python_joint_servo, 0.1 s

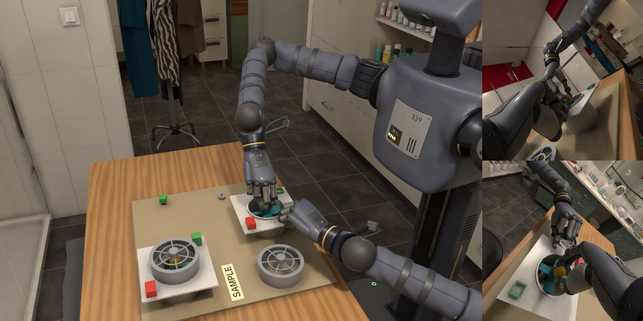R joints 103 46 -112 111 111 -41 -28, 463 -87 99, 0 -1 -100, 15 99 -1, 16, tips 15 31 124, 25 62 125, 6 62 125, -10 40 59, -21 40 53. L joints 19 39 -42 118 97 -24 -53, 436 -14 85, 26 -72 -64, -22 60 -77, 0, tips 21 -44 80, 17 -48 125, 6 -44 74, -10 -40 66, -22 -39 60. Torso joints 646. Base. Camera 837 703 757, -31 -79 -52, -93 37 -2
right.servo_j([1.802, 0.800, -1.960, 1.939, 1.939, -0.716, -0.491])
right.gripper.move(0.016)
right.move_thumb(0.015, 0.031, 0.124)
right.move_index(0.025, 0.062, 0.125)
right.move_middle(0.006, 0.062, 0.125)
right.move_ring(-0.010, 0.040, 0.059)
right.move_little(-0.021, 0.040, 0.053)
left.servo_j([0.335, 0.680, -0.737, 2.054, 1.697, -0.426, -0.927])
left.gripper.move(0.000)
left.move_thumb(0.021, -0.044, 0.080)
left.move_index(0.017, -0.048, 0.125)
left.move_middle(0.006, -0.044, 0.074)
left.move_ring(-0.010, -0.040, 0.066)
left.move_little(-0.022, -0.039, 0.060)
torso.move(0.646)
base.move(0.000, 0.000, 0.000)

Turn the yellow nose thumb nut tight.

right.servo_j([1.913, 0.794, -2.094, 2.044, 1.647, -0.582, 0.026])
right.gripper.move(0.002)
right.move_thumb(0.018, 0.050, 0.117)
right.move_index(0.022, 0.051, 0.122)
right.move_middle(0.006, 0.053, 0.121)
right.move_ring(-0.010, 0.041, 0.058)
right.move_little(-0.021, 0.040, 0.052)
left.servo_j([0.334, 0.678, -0.736, 2.050, 1.700, -0.427, -0.933])
left.move_thumb(0.021, -0.045, 0.080)
left.move_index(0.016, -0.050, 0.125)
left.move_middle(0.006, -0.043, 0.075)
torso.move(0.647)
